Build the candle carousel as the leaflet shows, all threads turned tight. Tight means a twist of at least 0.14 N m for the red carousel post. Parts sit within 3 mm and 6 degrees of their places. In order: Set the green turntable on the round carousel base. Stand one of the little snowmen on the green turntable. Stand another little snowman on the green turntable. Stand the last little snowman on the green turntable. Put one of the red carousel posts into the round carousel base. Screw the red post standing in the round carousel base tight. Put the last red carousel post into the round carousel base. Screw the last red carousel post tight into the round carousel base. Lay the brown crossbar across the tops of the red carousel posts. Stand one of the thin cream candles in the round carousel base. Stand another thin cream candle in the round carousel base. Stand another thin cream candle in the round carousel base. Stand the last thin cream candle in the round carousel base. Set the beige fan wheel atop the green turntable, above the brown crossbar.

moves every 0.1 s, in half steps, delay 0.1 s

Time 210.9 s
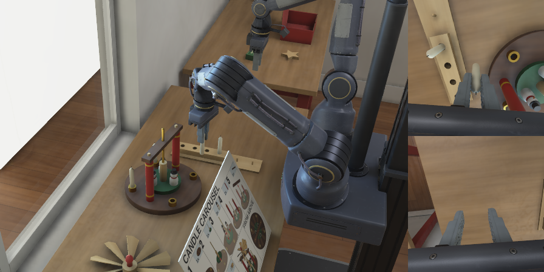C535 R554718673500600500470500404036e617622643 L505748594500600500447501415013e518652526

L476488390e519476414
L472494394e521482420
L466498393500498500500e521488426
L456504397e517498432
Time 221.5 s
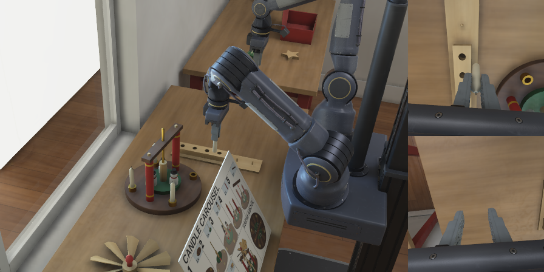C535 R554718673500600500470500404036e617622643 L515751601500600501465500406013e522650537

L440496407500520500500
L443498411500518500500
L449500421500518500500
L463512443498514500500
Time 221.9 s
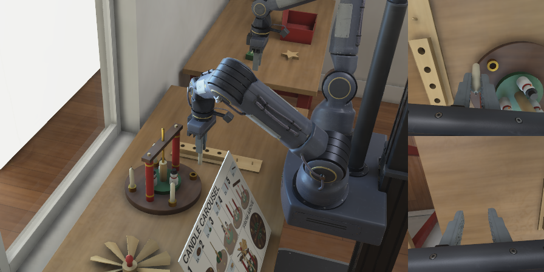C535 R554718673500600500470500404036e617622643 L503750582500600501452501412013e519650520

L483522470498508500500
L494518490
L500506496
hold
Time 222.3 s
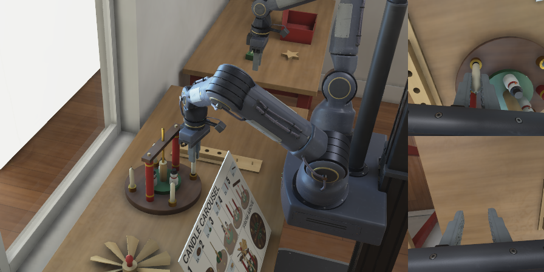C535 R554718673500600500470500404036e617622643 L499754577500600500447500415013e518651515

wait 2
L500500500
hold
L500502500
L502504500
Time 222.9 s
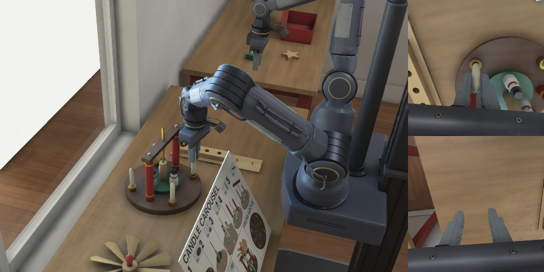C535 R554718673500600500470500404036e617622643 L499754577500600500447500415013e518651515

L502506500
L502508500
L502510500
L502508500
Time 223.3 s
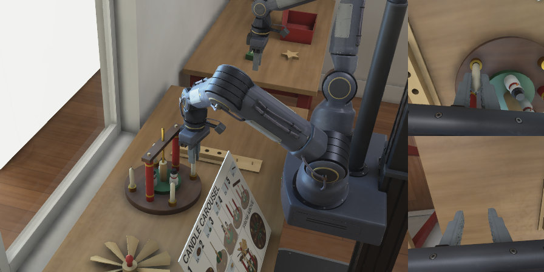C535 R554718673500600500470500404036e617622643 L499755577500600500447500415013e518652515

L500508498
L500510498
L500512498
L502512500
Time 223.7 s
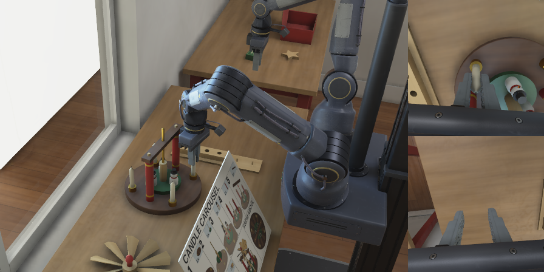C535 R554718673500600500470500404036e617622643 L499757577501600500447500415013e517653516

L502510500
L500508498
L500506498
L502498498
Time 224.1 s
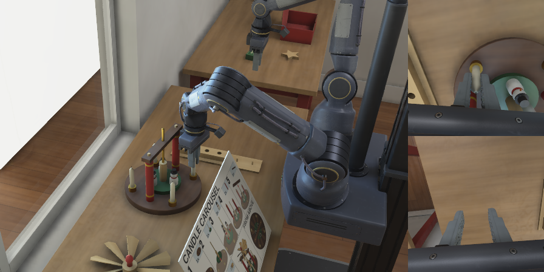C535 R554718673500600500470500404036e617622643 L499759577501600500447500415013e516654517

hold
hold
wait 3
L500498500500500500521
hold
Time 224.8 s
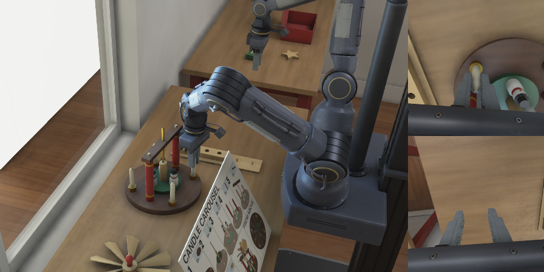C535 R554718673500600500470500404036e617622643 L499759577500600500447500415013e517654517

hold
hold
hold
hold
